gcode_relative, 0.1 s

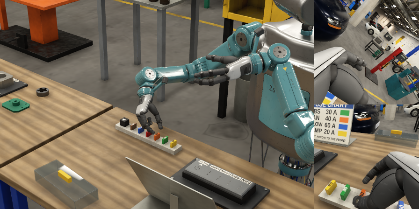R 423 -346 64, -15 63 -77, 97 23 0, 18, tips 16 22 124, 16 68 125, 7 43 74. L 476 -43 442, 51 -85 -10, -84 -52 15, 96, tips 15 12 123, 21 -106 124, 4 -106 125. Base. Camera 1403 937 1035, -54 -70 -47, -79 61 0

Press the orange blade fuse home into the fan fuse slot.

T1 G91 G1 X-0.2 Y0.1 Z-5.6 A0.0 B0.0 C0.0 S23.2
